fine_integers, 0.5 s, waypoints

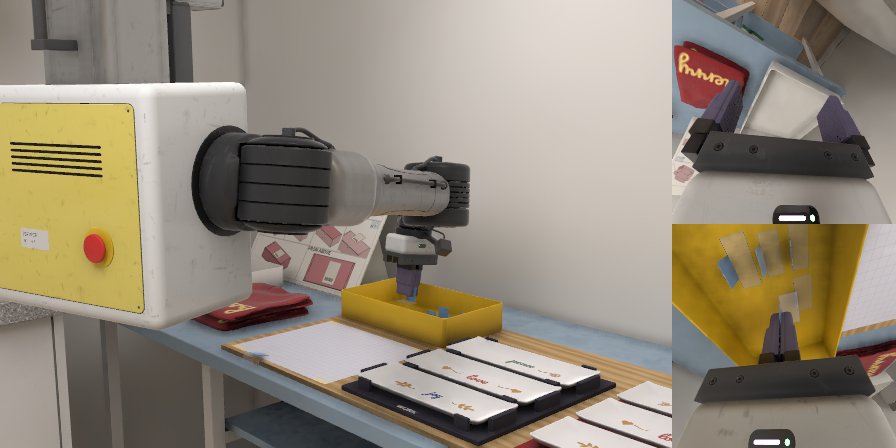R 662 -69 74, -14 5 -99, -94 32 15, 0. L 408 449 236, 0 0 -100, 0 100 0, 94. Base. Camera -752 -802 475, 83 53 -17, 53 -85 -1
66151,-6943,7393,17789,-24768,-1829,0,40777,44946,23604,10,-31415,-17,9400,0,0,0

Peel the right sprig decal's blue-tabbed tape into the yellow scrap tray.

66935,-6579,3791,17829,-24816,-1718,0,40705,44928,23564,11,-31413,1,9400,2,9,1
